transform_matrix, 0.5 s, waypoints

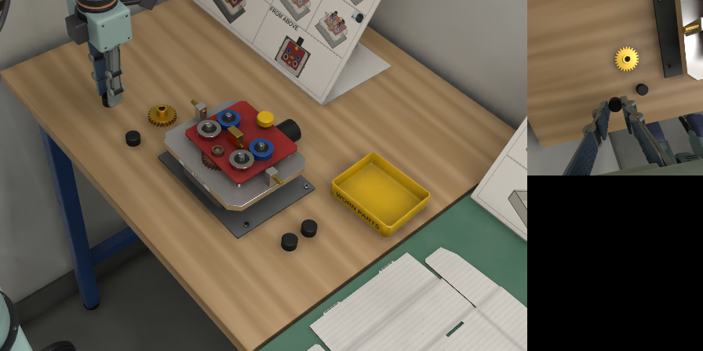R 398 313 78, 0 0 -100, 12 -99 0, 24. Base. Camera 56 -583 939, 40 52 -75, 83 -56 6
matrix: 0.993 0.116 -0.001 0.398 0.116 -0.993 0.003 0.313 -0.001 -0.003 -1.000 0.078; gripper: 0.024
base: 0.000 0.000 0.000

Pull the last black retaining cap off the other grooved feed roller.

matrix: 0.993 0.117 0.006 0.398 0.117 -0.993 0.010 0.312 0.007 -0.009 -1.000 0.025; gripper: 0.014
